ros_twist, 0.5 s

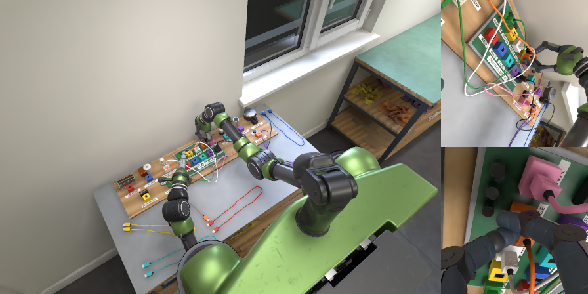R 764 -148 864, -12 12 -98, -92 -39 6, 0, tips 0 -2 141, 12 -7 140, -12 21 148. L 564 70 1028, 69 -37 -62, 44 -47 77, 126, tips 0 76 145, 12 -74 147, -12 -74 146. Base. Camera -46 273 1995, 51 -33 -79, -56 -83 -2

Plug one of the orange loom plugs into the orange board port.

right_twist: {linear: {x: 0.000, y: -0.001, z: -0.001}, angular: {x: -0.03, y: -0.01, z: 0.01}}
right_gripper: {position: 0.026}
right_thumb: {thumb_x: 0.000, thumb_y: -0.095, thumb_z: 0.049}
right_index: {index_x: 0.000, index_y: 0.083, index_z: 0.031}
right_middle: {middle_x: 0.000, middle_y: 0.070, middle_z: 0.032}
left_twist: {linear: {x: 0.000, y: -0.001, z: 0.000}, angular: {x: 0.00, y: 0.00, z: 0.00}}
left_gripper: {position: 0.126}
left_thumb: {thumb_x: 0.000, thumb_y: 0.000, thumb_z: 0.000}
left_index: {index_x: 0.000, index_y: 0.000, index_z: 0.000}
left_middle: {middle_x: 0.000, middle_y: 0.000, middle_z: 0.000}
cmd_vel: {linear: {x: 0.000, y: 0.000}, angular: {z: 0.000}}
